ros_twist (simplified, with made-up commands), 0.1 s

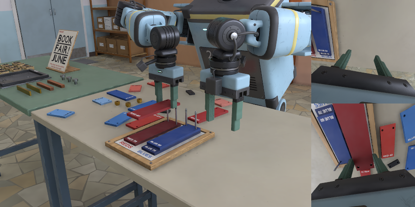R 500 5 102, 0 -1 -100, -7 -100 1, 55. L 600 271 137, 1 0 -100, 18 98 0, 69. Base. Camera 1211 630 434, -68 -65 -33, -68 74 -5

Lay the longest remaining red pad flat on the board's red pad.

right_twist: {linear: {x: -0.004, y: -0.001, z: -0.048}, angular: {x: 0.00, y: 0.00, z: 0.00}}
right_gripper: {position: 0.040}
left_twist: {linear: {x: 0.000, y: 0.000, z: 0.000}, angular: {x: 0.00, y: 0.00, z: 0.00}}
left_gripper: {position: 0.069}
cmd_vel: {linear: {x: 0.000, y: 0.000}, angular: {z: 0.00}}
